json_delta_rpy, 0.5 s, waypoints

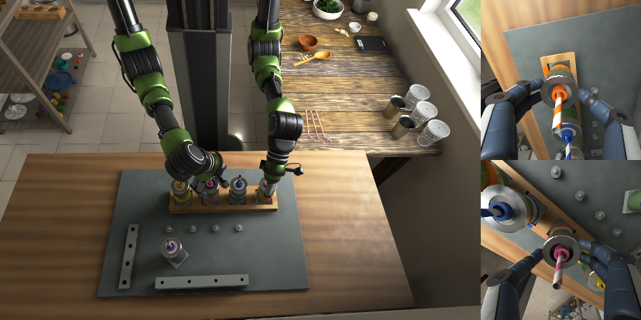R 510 44 1009, 0 0 -100, 70 -72 0, 50, tips 0 -34 145, 12 34 146, -12 33 146. L 515 232 1009, -1 0 -100, 97 -25 -1, 50, tips 0 33 145, 12 -34 147, -12 -34 147. Base. Camera 890 77 1808, -50 7 -86, 4 100 6

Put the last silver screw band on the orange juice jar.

{"right": {"position": {"x": 1.5, "y": 0.8, "z": -1.1}, "rotation": {"roll": 0.4, "pitch": -0.2, "yaw": -23.1}, "grip": 0.28, "thumb": {"thumb_x": 0.0, "thumb_y": 13.7, "thumb_z": -2.4}, "index": {"index_x": 0.0, "index_y": -12.7, "index_z": -2.8}, "middle": {"middle_x": 0.0, "middle_y": -11.5, "middle_z": -2.0}}, "left": {"position": {"x": -0.3, "y": -0.9, "z": -1.9}, "rotation": {"roll": -0.1, "pitch": -0.1, "yaw": -22.2}, "grip": 0.28, "thumb": {"thumb_x": 0.0, "thumb_y": -14.0, "thumb_z": -3.0}, "index": {"index_x": 0.0, "index_y": 12.2, "index_z": -2.0}, "middle": {"middle_x": 0.0, "middle_y": 12.1, "middle_z": -2.0}}, "base": {"forward": 0.0, "left": -0.1, "turn_left": 0.0}}
